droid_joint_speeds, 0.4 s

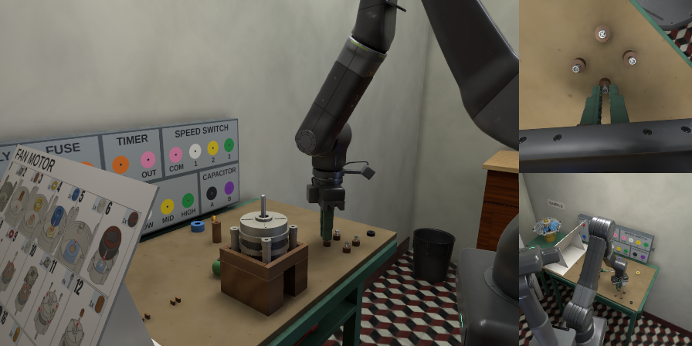R joints 13 44 106 0 30 -42, 435 -156 47, 0 0 -100, -48 88 0, 10. Torso joints 503. Base. Camera 243 608 381, 41 -88 -24, -91 -42 -1

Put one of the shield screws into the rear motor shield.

[0.00, -0.05, 0.00, 0.00, 0.05, 0.00, 1.00, 0.000, 0.000, 0.000, 0.000]
